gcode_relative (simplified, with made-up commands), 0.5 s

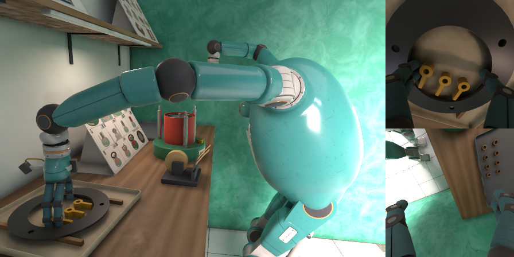R 401 -294 257, -1 0 -100, 100 -7 -1, 126, tips 0 -86 139, 12 85 140, -12 84 140. L 532 578 23, 1 0 -100, 52 -85 0, 112, tips 0 65 146, 12 -64 147, -12 -64 146. Base. Camera 32 993 386, 33 -91 -24, -94 -35 4

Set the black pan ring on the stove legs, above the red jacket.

T2 G91 G1 X0.9 Y-0.4 Z5.3 A0.0 B0.0 C0.0 S126.1
T2 M100 (thumb) 0.0 4.7 -1.6
T2 M100 (index) 0.0 -2.0 -1.5
T2 M100 (middle) 0.0 -3.3 -0.7
